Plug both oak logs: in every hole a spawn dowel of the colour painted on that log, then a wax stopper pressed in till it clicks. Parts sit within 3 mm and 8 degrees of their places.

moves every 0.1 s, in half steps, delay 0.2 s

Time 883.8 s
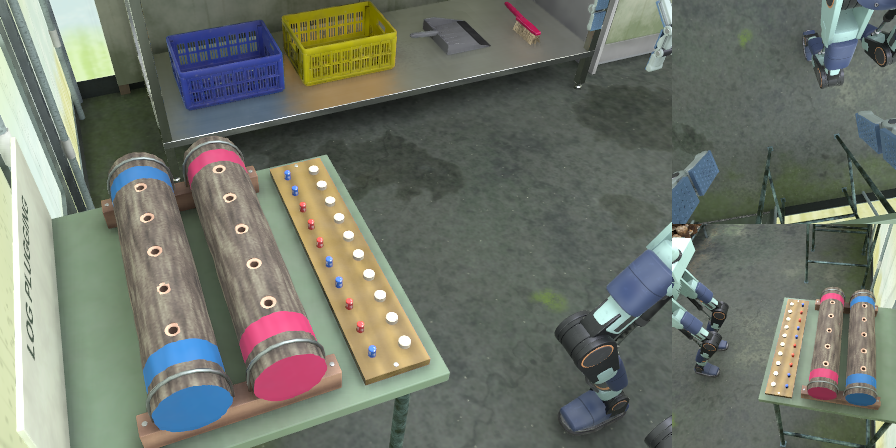C545 R623646507500600499541500409138e706556486

hold
B501499500
B505496499
B510491499
B514487498
B518483498
B523479497
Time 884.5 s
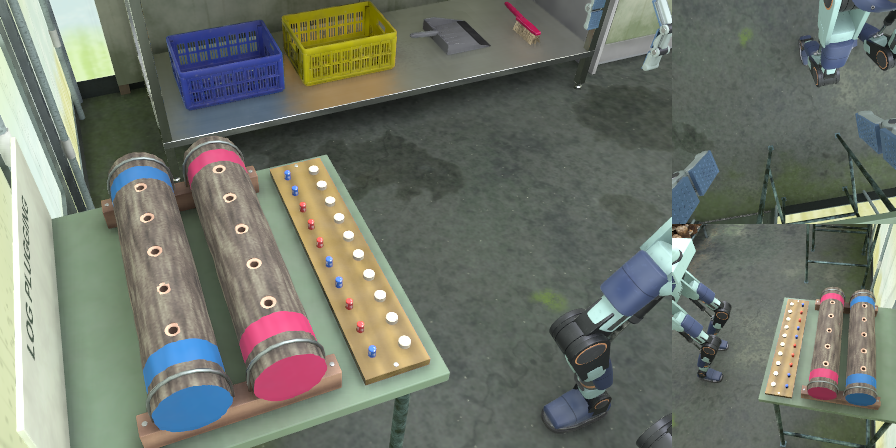C545 R620646509500600500541500409138e702556487

B527475497
B531472497
B533470496
B536468495
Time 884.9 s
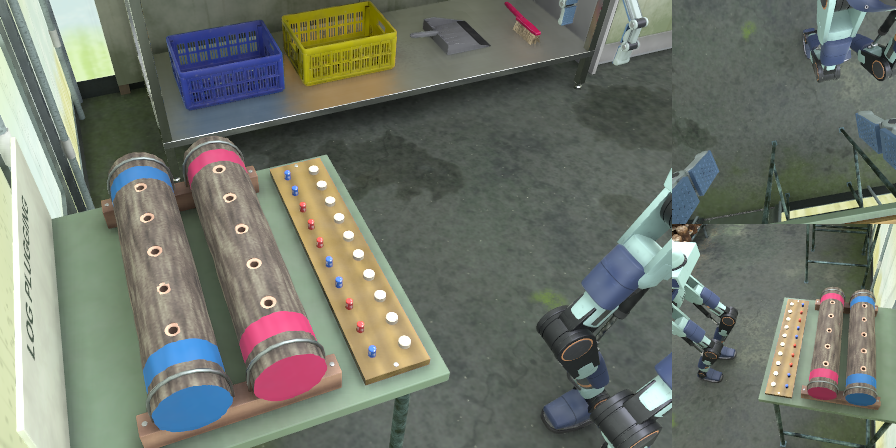C545 R607646514500600500540500409138e687556492

B538465495
B539464496
B541463495
B541462495
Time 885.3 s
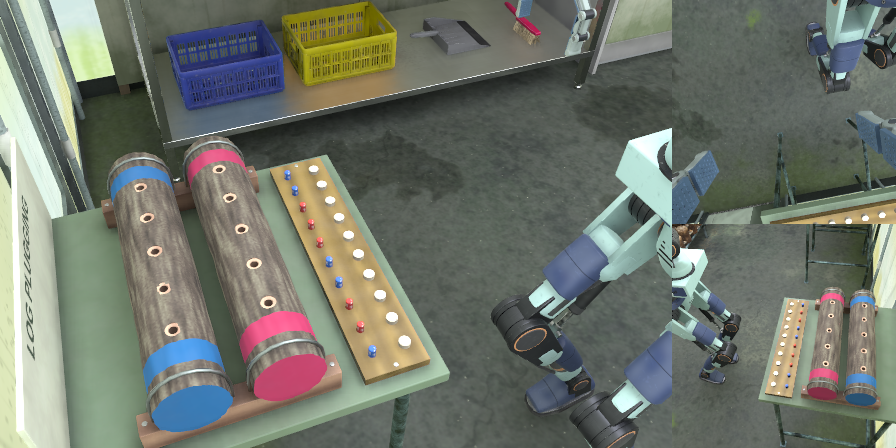C545 R587646521500600500539500408138e667556499

B541462495
B541463495
B540464495
B538465496
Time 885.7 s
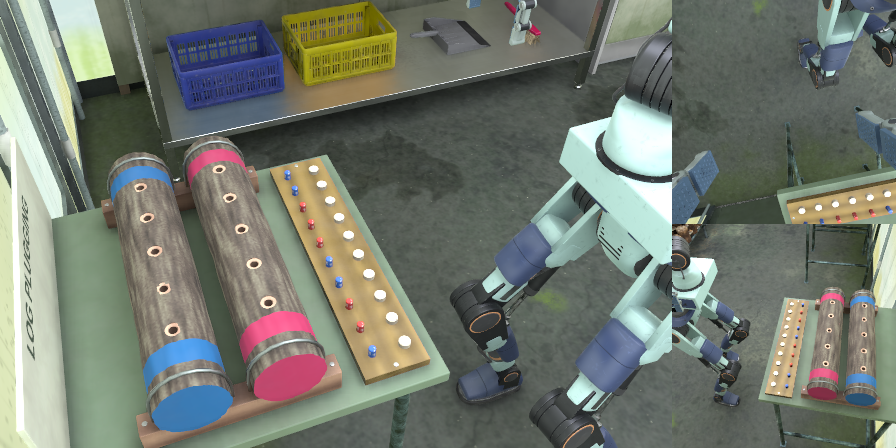C545 R565646531500600499538500407138e644556507

B535467496
B533470496
B530473496
B527476497
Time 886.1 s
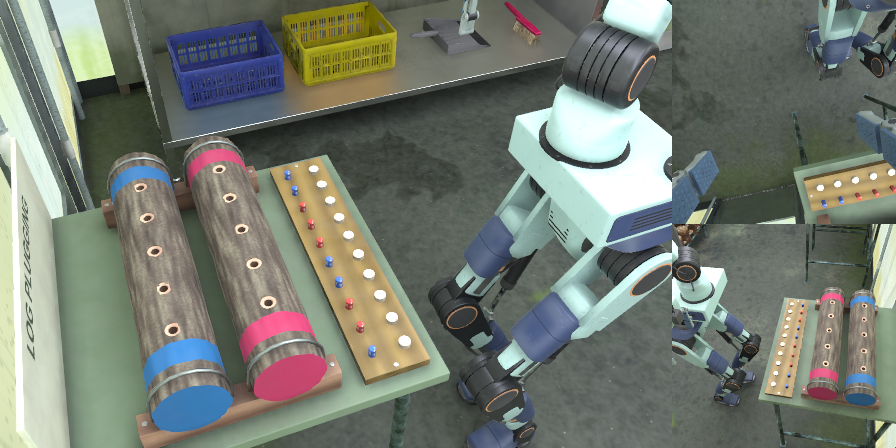C545 R545646539500600499537499407138e624556514

B523479497
B519483498
B514487498
B509491499
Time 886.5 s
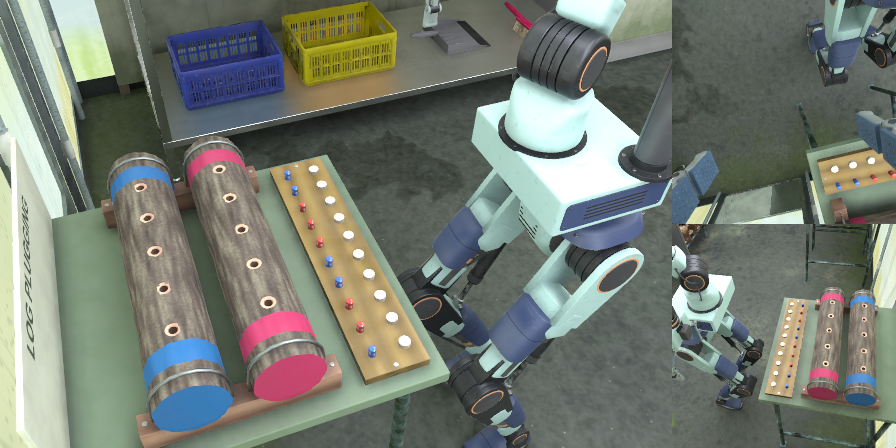C545 R531646545500600499536499407138e611556519

B505495499
hold
hold
hold
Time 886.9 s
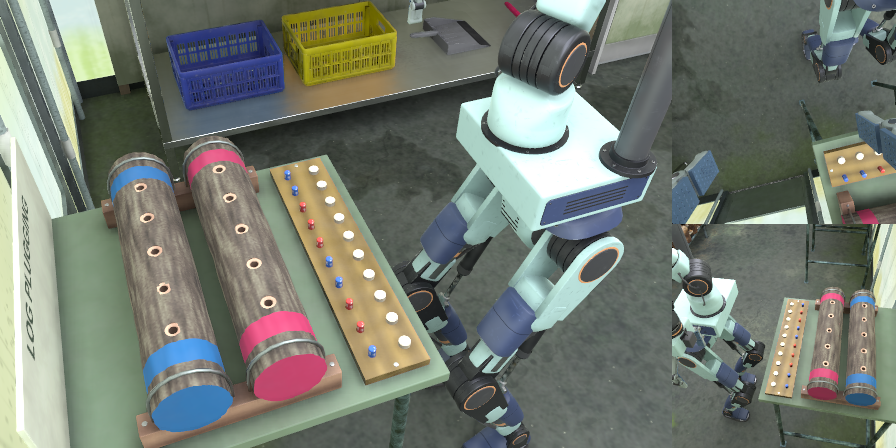C545 R527646548500600499535499406138e608556520

hold
hold
R490504491500500500460
R479512481500500500460
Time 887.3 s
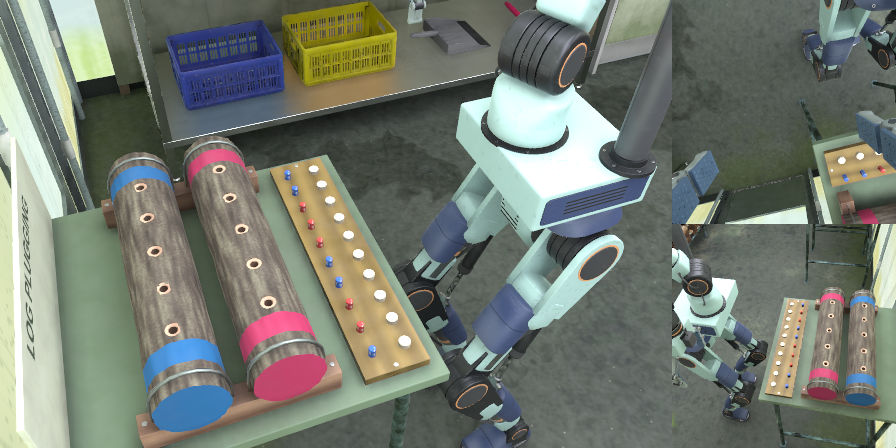C545 R527646547500600499535500406138e608556520

R459522465500500500460
R443530452500500500460
R432536441500500500460
R428540435500500500460e424488505
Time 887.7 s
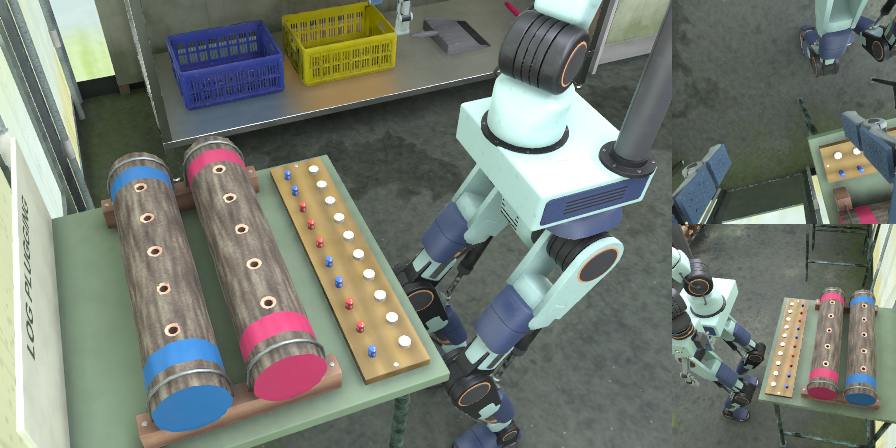C545 R519650540500600499535499406104e600553520

R425544434501500502460e420494509
R424548436501498502460e417500513
R426548437e416508517
R426552437499500503500
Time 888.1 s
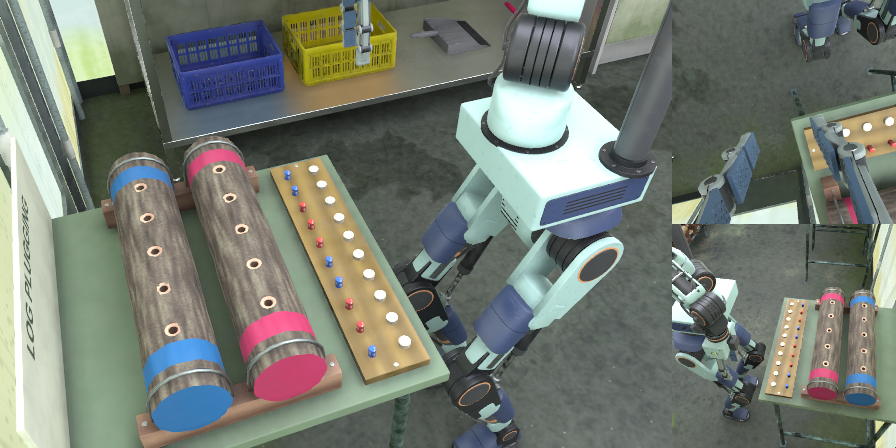C545 R503660526501600500536500407045e581552522

R429556438
R432560440
R433564443
R438570445
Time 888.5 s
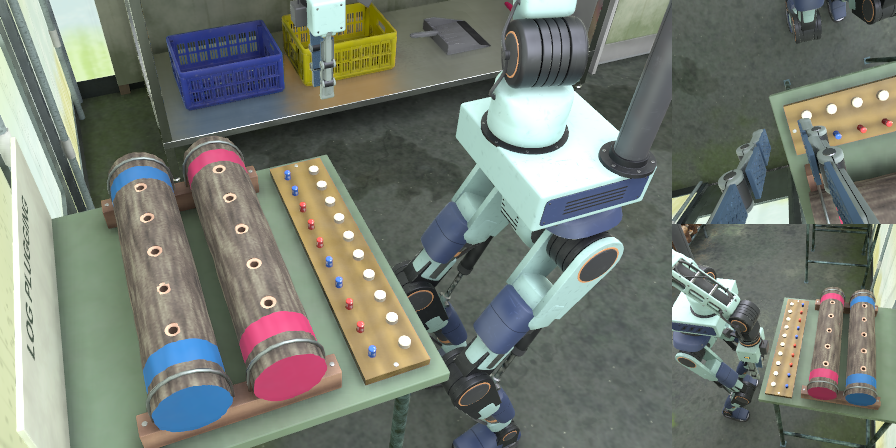C545 R488673512501600500536499407035e561557527

R443576452
R453582459
R467576473
R478566483
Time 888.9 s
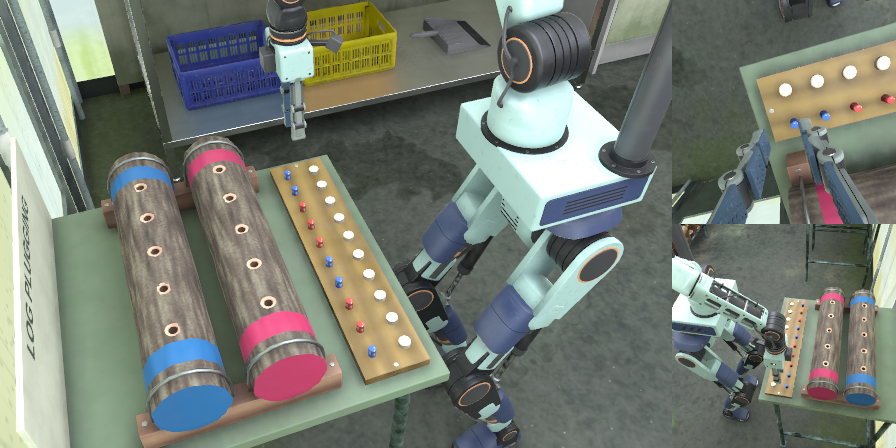C545 R476689502501600500536499407035e540567530

R491546493
R497530497501500502500
R500514500
hold
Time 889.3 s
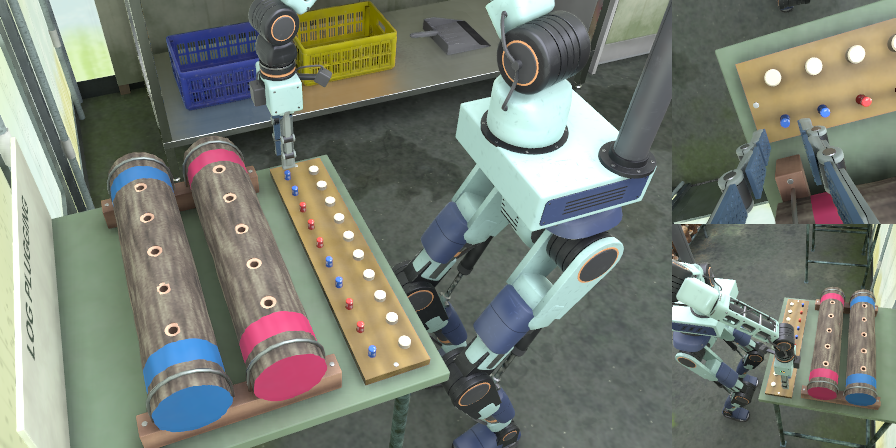C545 R473700499501600500536500407035e532573530

hold
hold
R501510497
R505520496
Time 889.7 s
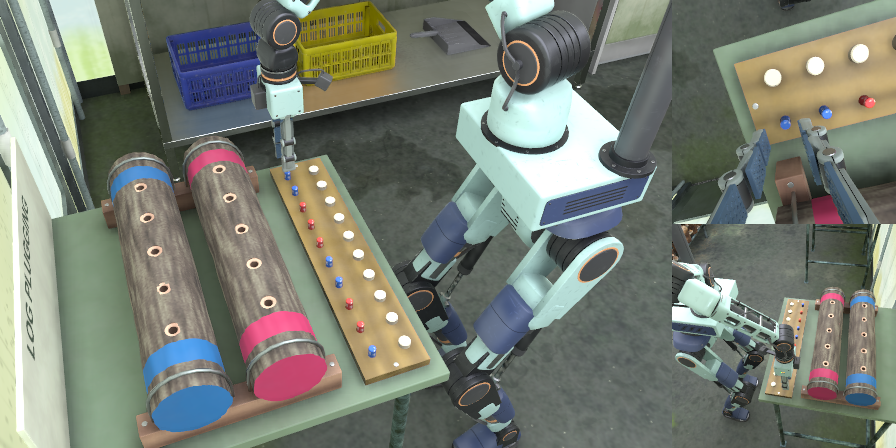C545 R473701499500600500536500407035e532574530

R504528498
R501528502
R500522500
R500516500500500500473
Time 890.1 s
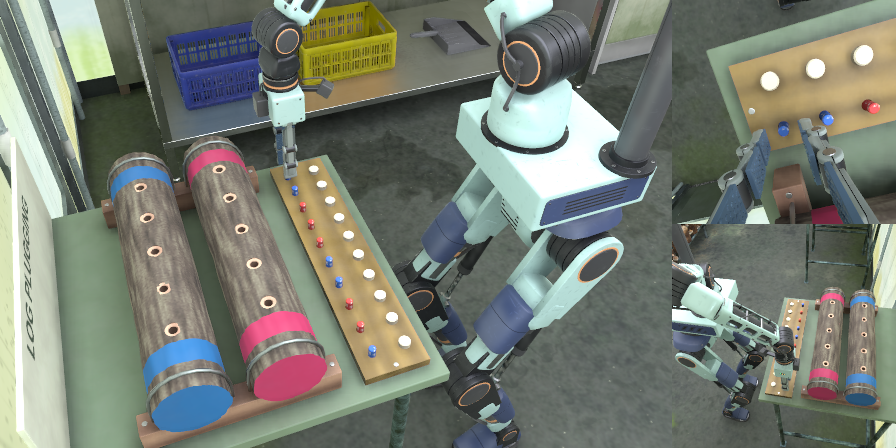C545 R474706499500600500536500407035e530576531

R500512500
R500510500
R500506500
hold
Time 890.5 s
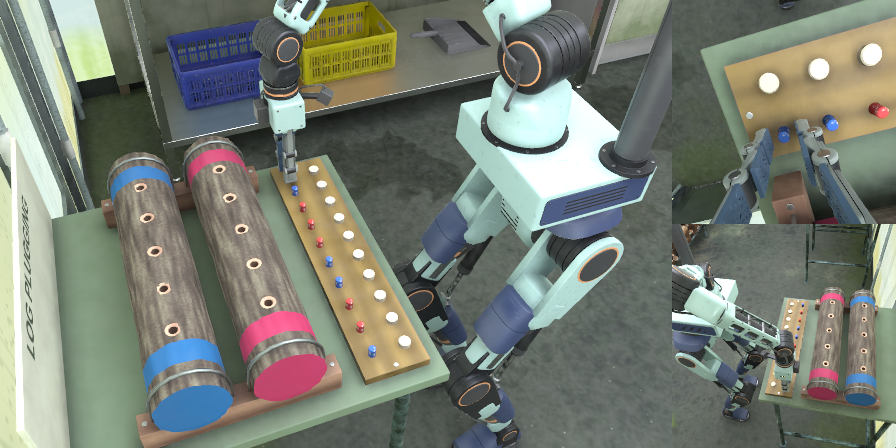C545 R474709499501600500536500407016e528578531

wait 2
R500502500500500500497
R500502500500500500497
R500502500500500500497
hold
R500494500
R500480500
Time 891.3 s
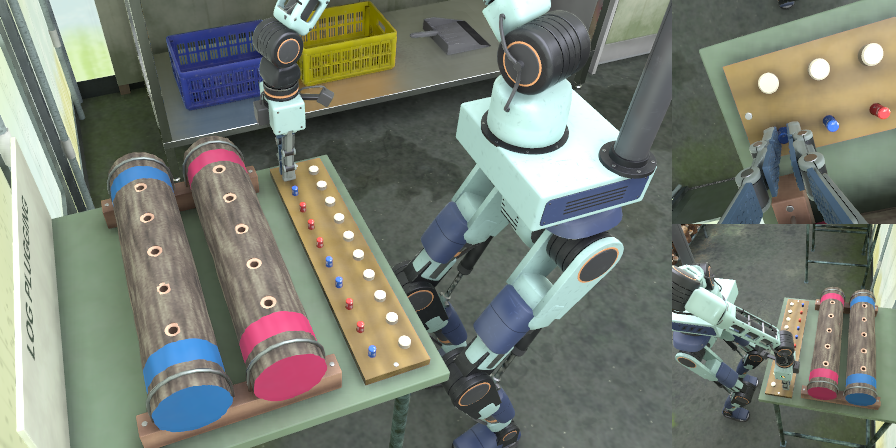C545 R474710499500600500536500407011e528578531

R497454499
R494428496
R487410490
R475404482
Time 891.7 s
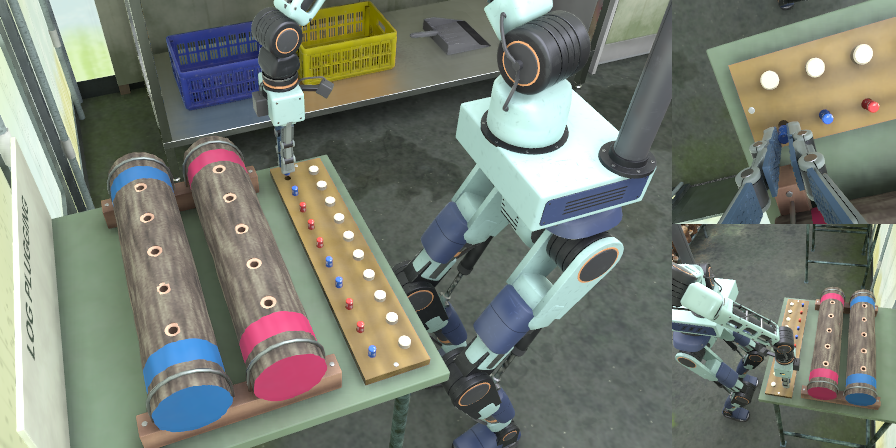C545 R473700499500600500536500407011e533573530

R457408470
R440420460
R427436450
R416448444
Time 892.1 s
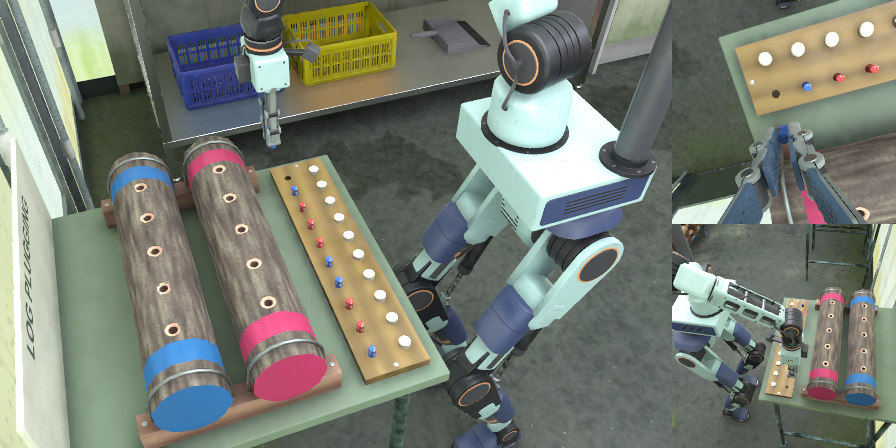C545 R464680493500600500536500407011e534568526

R412464439
R409476438
R408484439
R408492441
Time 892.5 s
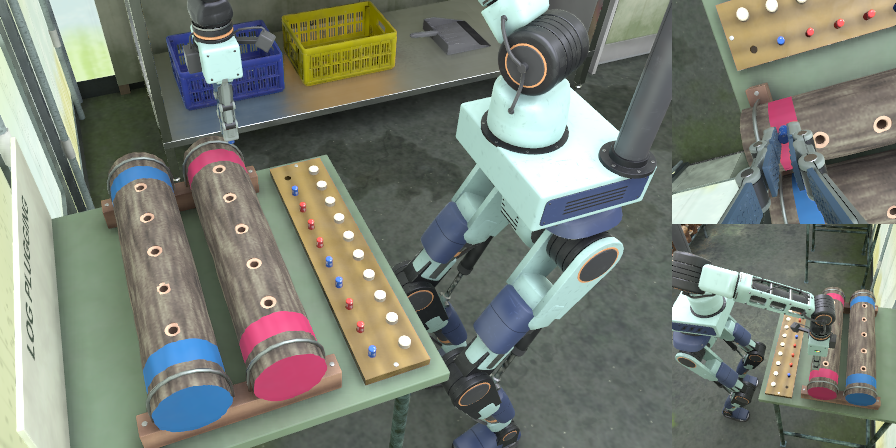C545 R445671480501600500536500407011e520575518

R408500439
R408506439
R416512444500500504500
R429518454e452566436
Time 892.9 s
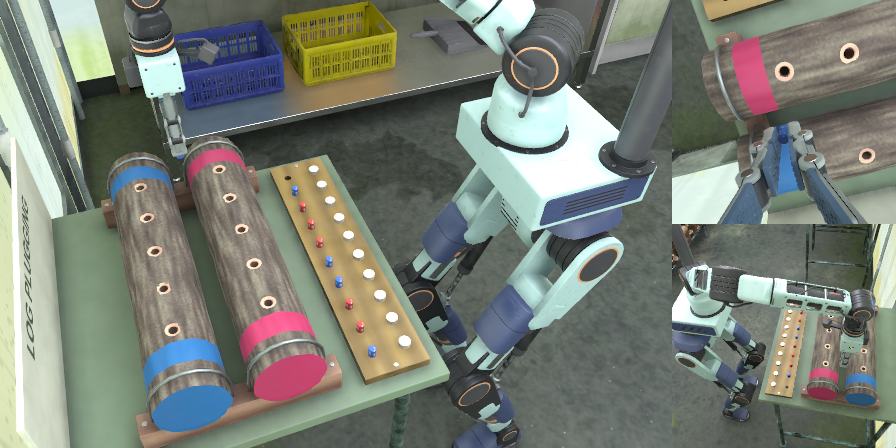C545 R425671466502600500536500407011e503589503

R448522469e465556452
R472524484
R489516494
R496506500
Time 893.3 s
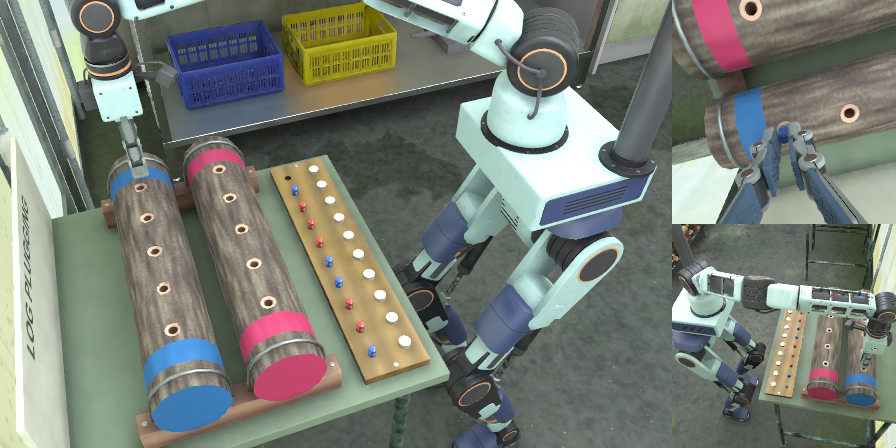C545 R414675459501600500536500407011e495601492

hold
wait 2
R500504500
R500510500
R500516500
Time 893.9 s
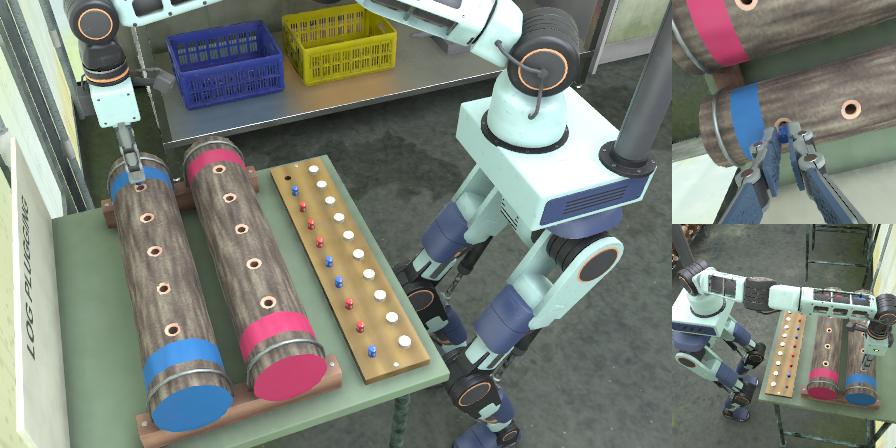C545 R413676458500600500536500407011e495601492

R500516500
R500518500
R500518500
R500514500
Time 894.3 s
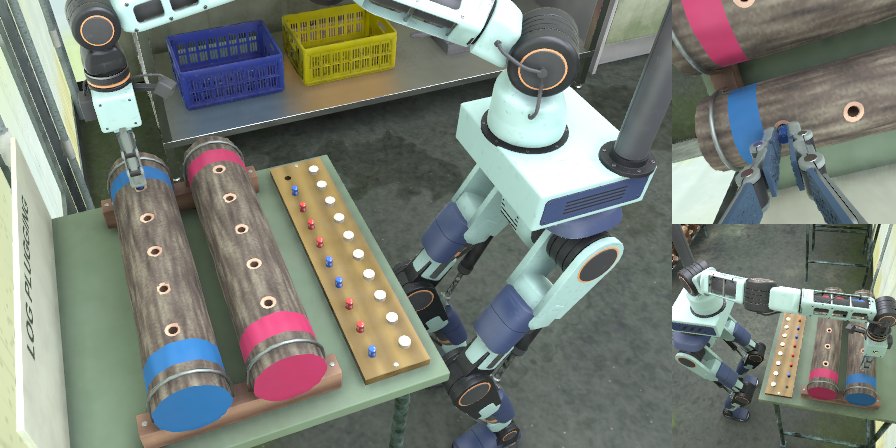C545 R413679458500600500536500407011e495603492

hold
hold
R500500500500500500510
hold
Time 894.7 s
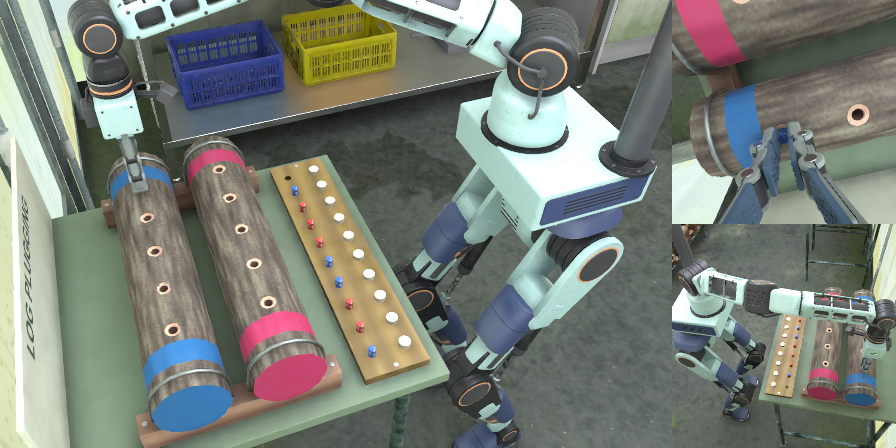C545 R414682458500600500536500407011e495603492

hold
hold
R500498500500500500513
R501488502
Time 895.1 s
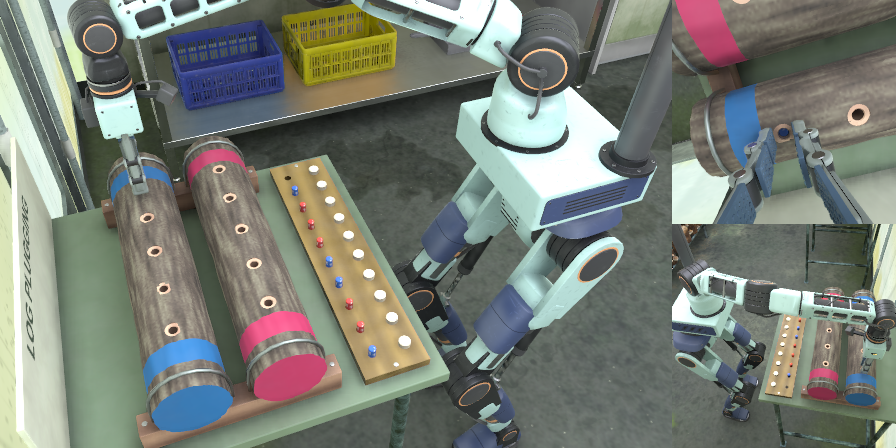C545 R414682458500600500536500407021e495603492

R508474503
R530466514
R556466525
R577476535
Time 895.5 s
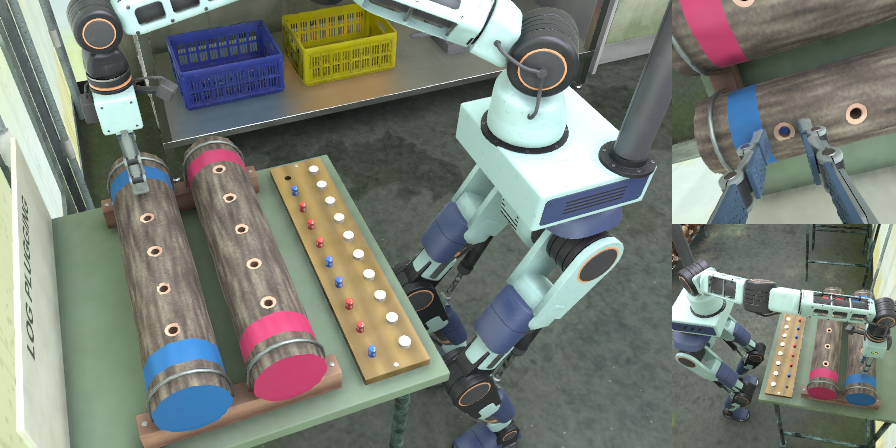C545 R415678459500600500536500407034e497599495

R592490540
R597500542
R597506542
R596512543e566450549
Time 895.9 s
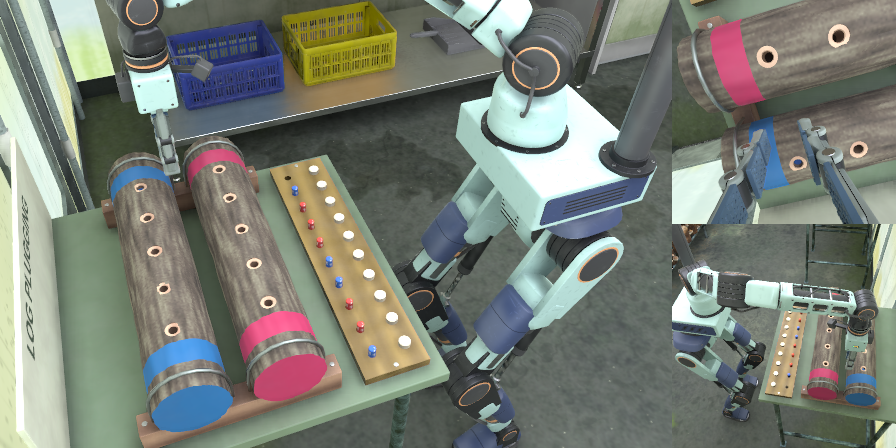C545 R432674467499600500536501407034e510584512

R596518543
R593524542
R590530541
R587542538
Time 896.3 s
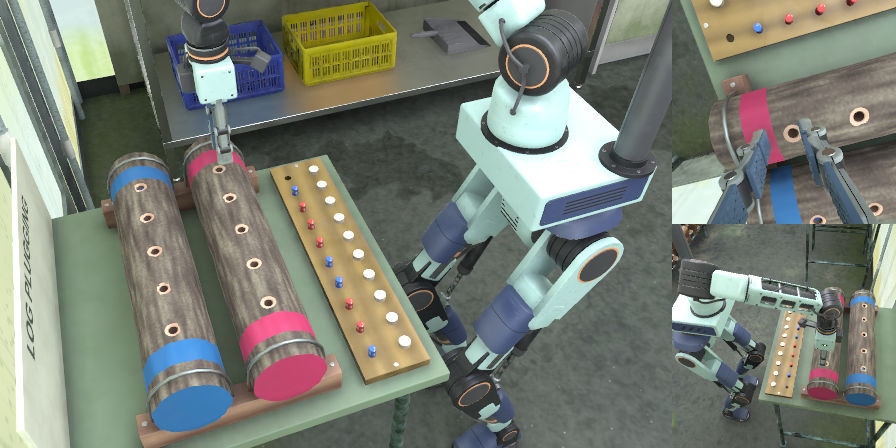C545 R454677476499600500536501407034e525574522

R580552536501500497500
R565568532
R549578523
R531574513
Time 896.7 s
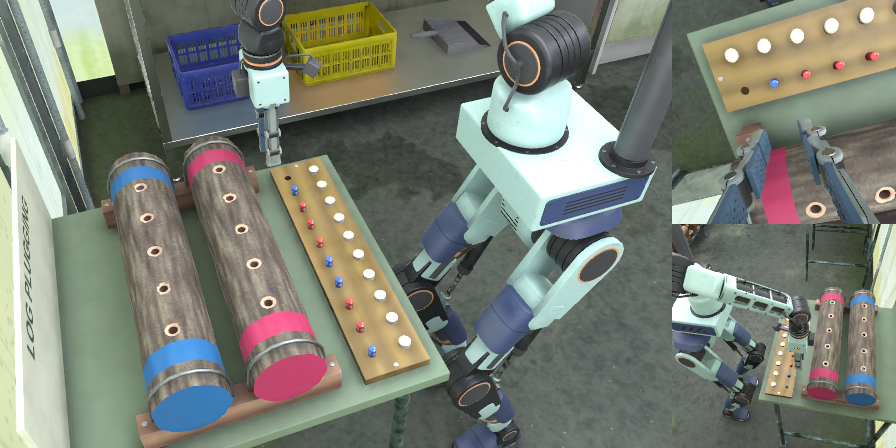C545 R472687485499600500536501407034e534571528

R516564507
R505546502
R503530501
hold
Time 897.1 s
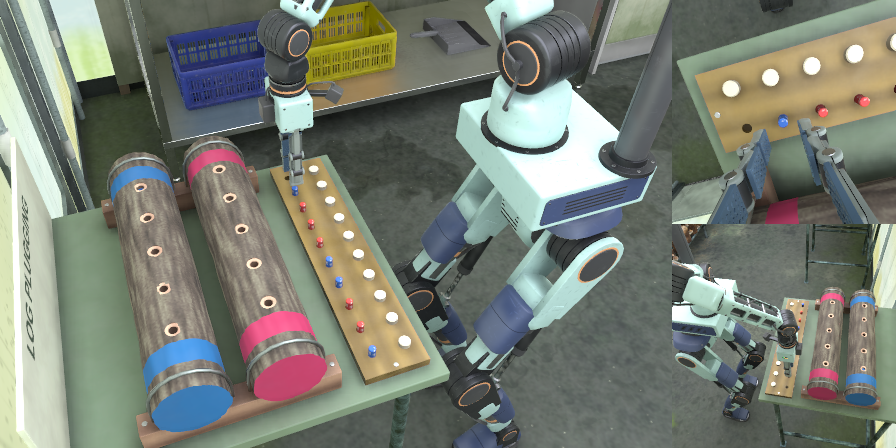C545 R478702487500600500536500407034e530576530

R500504500
hold
hold
R500506500
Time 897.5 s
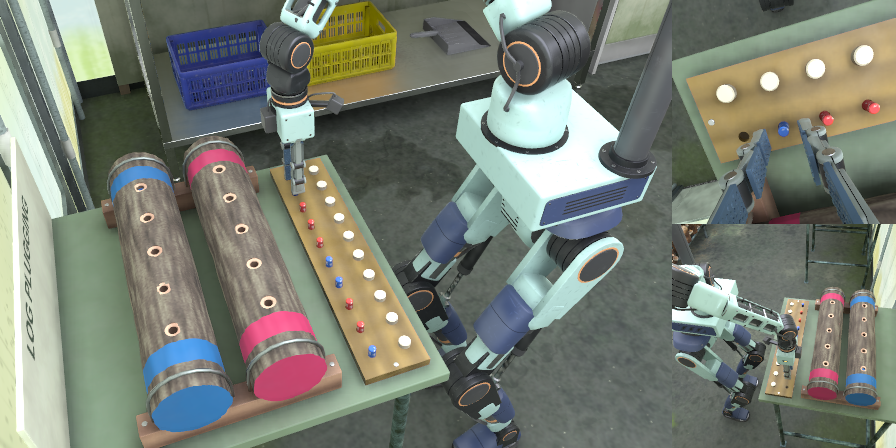C545 R478705487500600500536500407034e529577530

R500516500
R500518500
R498512501500500500474
R500510500
